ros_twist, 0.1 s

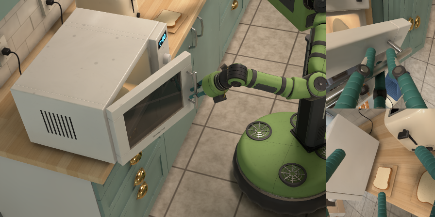R 448 -424 255, 94 -6 -34, -15 -96 -24, 102. L 596 173 129, 43 -59 -68, -76 18 -63, 19. Camera 1166 1480 1514, -23 -66 -71, -91 40 -8

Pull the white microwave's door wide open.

right_twist: {linear: {x: 0.000, y: 0.000, z: 0.000}, angular: {x: 0.00, y: 0.00, z: 0.00}}
right_gripper: {position: 0.102}
left_twist: {linear: {x: -0.021, y: 0.240, z: 0.001}, angular: {x: 0.01, y: 0.01, z: 0.30}}
left_gripper: {position: 0.000}
